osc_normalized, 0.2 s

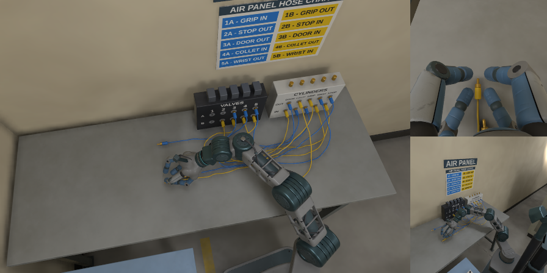R 609 312 73, 12 72 -68, 62 -59 -51, 32, tips 0 -26 158, 25 0 157, 0 25 157, -25 0 157. Base. Camera 176 332 1226, 43 -16 -89, -33 -94 1

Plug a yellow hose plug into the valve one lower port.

[-0.002, -0.006, -0.085, 0.002, 0.006, -0.007, 0.60, 0.000, 0.000, 0.000, 0.000, 0.000, 0.000, 0.000, 0.000, 0.000, 0.000, 0.000, 0.000, 0.000, 0.000, 0.000]
